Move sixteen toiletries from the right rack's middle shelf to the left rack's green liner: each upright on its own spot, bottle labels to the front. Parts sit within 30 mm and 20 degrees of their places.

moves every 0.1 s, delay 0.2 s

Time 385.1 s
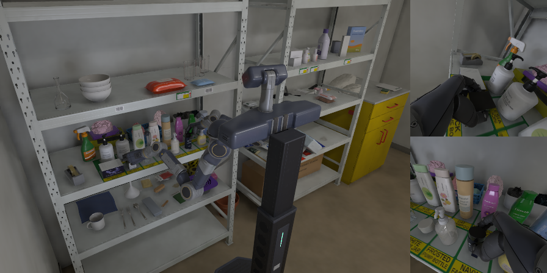C527 R476714655456585472443497582022t516528624i523565625m507567625r490543556l478541551e586702635 L392715600454558567583501556038t516480625i524427625m507428625r490459562l479460556e486720528

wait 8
R501499500500500500500 L501499500
hold
hold
hold
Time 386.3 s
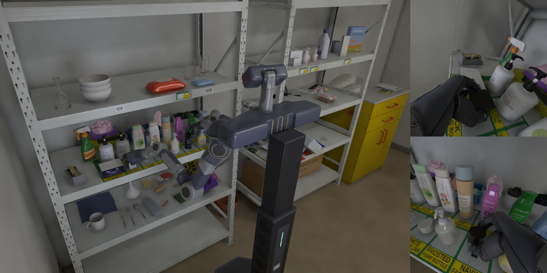C527 R476714656456585472443497582022t516528624i523565625m507567625r490543556l478541551e586702635 L392715600454559567583501556038t516480625i524427625m507428625r490459562l479460556e486720528

R502500499t501519494i500491497m499491496 Li499502500
Rt500507498i500496499m500496499 Lt499499500i500499500m500499500l500500501
Rt500499500i500501500m500501500 Lt499507500i500492500m500491500r500500502l500500502
Rt500498500i499502500m500502500 Lt499512500i500487500m500486500r500501503l500501503
Rt500497500i499503500m500503500 Lt500512500i500488500m500487500r500501503
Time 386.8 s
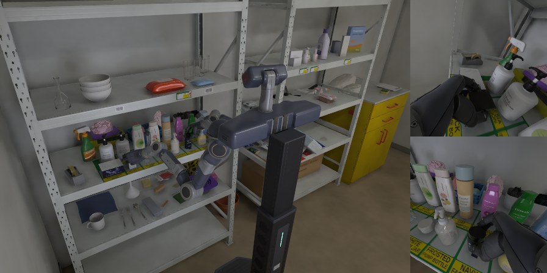C527 R476714655456585472443497582024t516528624i524566625m506567625r490543556l478541551e586702635 L392715600454559567583501556039t515481625i524426625m507427625r490459562l479460556e486720528

Rt500496500i500504500m500504500 Lr500500502
Rt500489500i500510500m500510500r500500503l500499503 Ll500500501
Rt500491500i500509500m500508500r500500504 Lr500500501
Ri500506500r500499504l501497504
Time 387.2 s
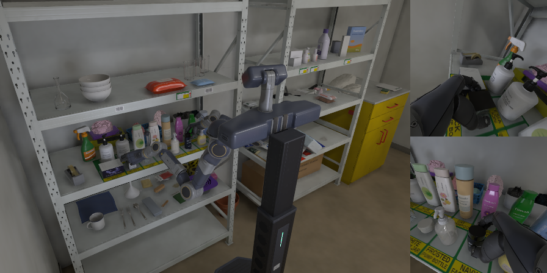C527 R476714656456585472443497582032t516524624i523570625m506571625r490543556l478541551e586702635 L392716600454559567583501556065t515493625i524413625m507413625r490460565l478461559e486720528

Rr500498506l501499505 Ll501500500
R502498500r500497504 L502499499
R503494501r500498503 L504497497
R505489502r500500502l500500502 L506495494
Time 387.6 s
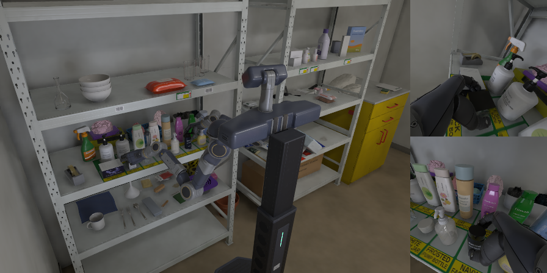C527 R476714655456585472443497582047t515516624i523578625m506578626r490541563l479539557e586702635 L392716600454559567583501556066t515494625i524413625m507413625r490460566l479461559e486720528

R507483503r500500502 L507493492
R510477503 L508491490
R514472504 L510489488
R520470505500501500500 L511487486
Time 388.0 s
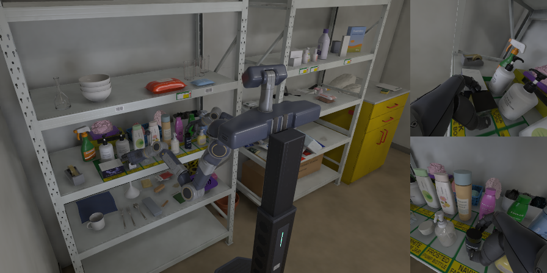C527 R478708657456585472443497582047t515516624i523578625m506578626r490540565l479539560e586701636 L394713598454559567583501556066t515494625i524413625m507413625r490460566l479461559e487721527

R531474504500502501500 L513485484
R542480503501503502500e525506503 L515484483
R549488500501503502500 L517481482
R551493497501503502500 L519478482
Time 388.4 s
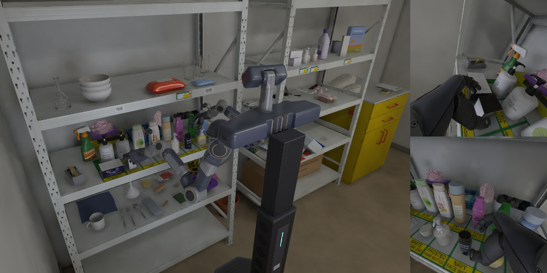C527 R489697659454585474445496583048t515516624i523578625m506578626r490540566l479539560e589699639 L399708591454559567583501556066t515494625i524413625m507413625r490460566l479461559e491722526

R551495493501503501500 L521477484
R551497489500503501500 L523476485501500500500
R549499486499503501500 L525476488
R548499483499502501500e526516480 L526477492e495498499
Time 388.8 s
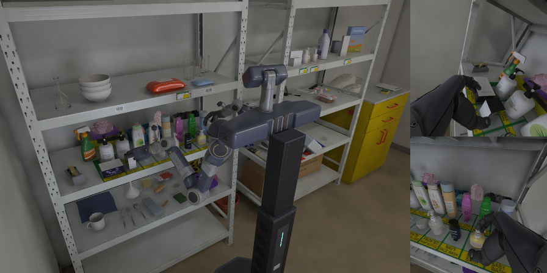C527 R508693658451584478449493586048t515516624i523578625m506578625r490540566l479539560e603707635 L406700585454559567583501556066t515494625i524413625m507413625r490460566l479461559e493724524

R549499483498502500500 L526477494e491497499
R549499485496503499500 L525477495
R545499487497503499500 L522479496
R541499488498502500500 L519483496499500500500
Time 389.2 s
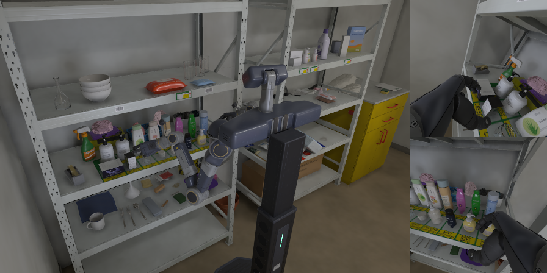C527 R532692650448583479454494589048t515516624i523578625m506578625r490540566l479539560e615714625 L418688580454558567583500556066t515494625i524413625m507413625r490460566l479461559e492723524

R534500490 L515486496
R526500492 L512489497
R515500495 L507493498
hold
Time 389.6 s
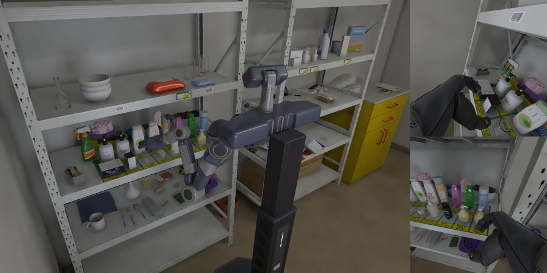C527 R549692646447582478457496590048t515516624i523578625m506578625r490540566l479539560e621719616 L426681579454558567583501556066t515494625i524413625m507413625r490460566l479461559e488721526

hold
hold
hold
hold
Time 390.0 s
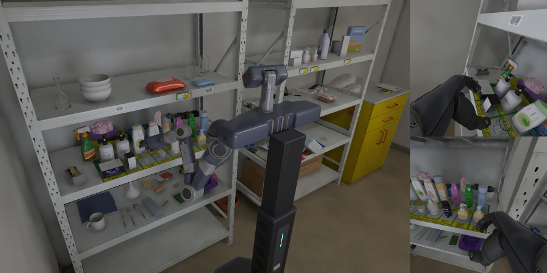C527 R551692645447582478456496590048t515516624i523578625m506578625r490540566l479539560e622720614 L427680579454559567583501556066t515494625i524413625m507413625r490460566l479461559e486720526

hold
hold
hold
hold
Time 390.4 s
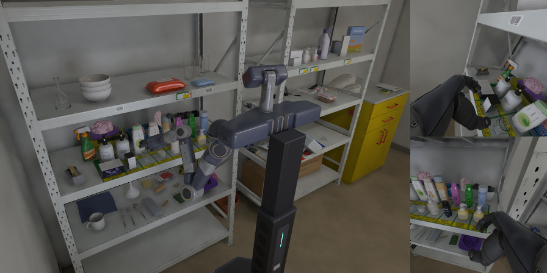C527 R551692645447582478456496590048t515516624i523578625m506578625r490540566l479539560e622720614 L427680579454559567583501556066t515494625i524413625m507413625r490460566l479461559e486720526

hold
hold
hold
hold
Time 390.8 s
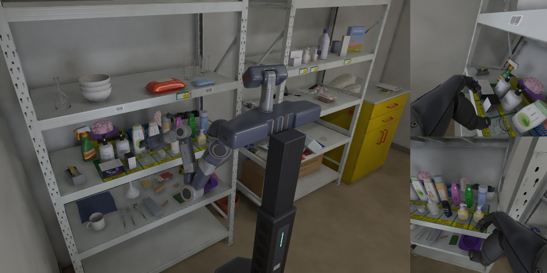C527 R551692645447582478456496590048t515516624i523578625m506578625r490540566l479539560e622720614 L427680579454559567583501556066t515494625i524413625m507413625r490460566l479461559e486720526

done
